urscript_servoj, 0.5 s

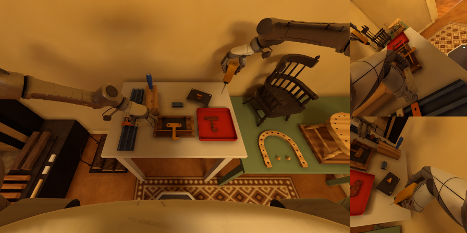R joints 81 63 -87 81 122 -45 -44, 739 -290 223, 3 -2 -100, 43 90 0, 36, tips 14 23 134, 25 75 135, 7 75 135, -11 75 131. L joints 73 61 -112 100 -38 22 93, 505 164 69, 0 -1 -100, 0 100 -1, 84, tips 10 0 134, 25 -100 135, 7 -100 136, -11 -47 60. Torso joints 844. Base. Head 0 55. Camera 130 0 680, 57 0 -82, 0 -100 0
servoj([1.4176, 1.0943, -1.5190, 1.4103, 2.1374, -0.7825, -0.7745]) # right
rq_move(167) # right
set_thumb([0.014, 0.023, 0.134]) # right
set_index([0.025, 0.075, 0.135]) # right
set_middle([0.007, 0.075, 0.135]) # right
set_ring([-0.011, 0.075, 0.131]) # right
servoj([1.2720, 1.0734, -1.9635, 1.7396, -0.6684, 0.3870, 1.6284]) # left
rq_move(48) # left
set_thumb([0.010, 0.000, 0.134]) # left
set_index([0.025, -0.100, 0.135]) # left
set_middle([0.007, -0.100, 0.136]) # left
set_ring([-0.011, -0.047, 0.060]) # left
set_torso([0.844])
set_base([0.000, 0.000, 0.0000])
set_head([0.0003, 0.9588])

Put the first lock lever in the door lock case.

servoj([1.4198, 1.0976, -1.5200, 1.4160, 2.1361, -0.7808, -0.7715]) # right
rq_move(204) # right
set_thumb([0.020, 0.062, 0.120]) # right
set_index([0.022, 0.052, 0.128]) # right
set_middle([0.006, 0.063, 0.131]) # right
set_ring([-0.011, 0.070, 0.130]) # right
servoj([1.4094, 0.8021, -2.0386, 1.6729, -0.6458, 0.2707, 1.8271]) # left
rq_move(85) # left
set_thumb([0.009, -0.009, 0.135]) # left
set_index([0.025, -0.096, 0.136]) # left
set_middle([0.007, -0.096, 0.135]) # left
set_base([0.000, 0.000, -0.0002])
